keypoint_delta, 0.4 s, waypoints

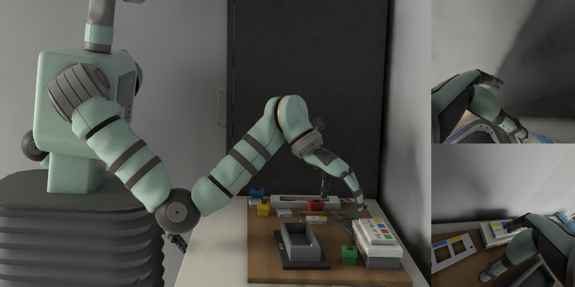R 253 349 1173, 25 95 17, 59 -1 -80, 81, tips 13 -10 103, 18 89 104, 3 90 105. L -103 628 1660, 59 52 -62, -34 -54 -77, 81, tips 13 10 103, 18 -89 104, 3 -89 105. Base. Camera 1301, 0 20 98, 100 0 0

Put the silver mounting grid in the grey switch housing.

R523477594469510474442511457t500500500i500500500m500500500 L499500500501500501501500501 B500500500
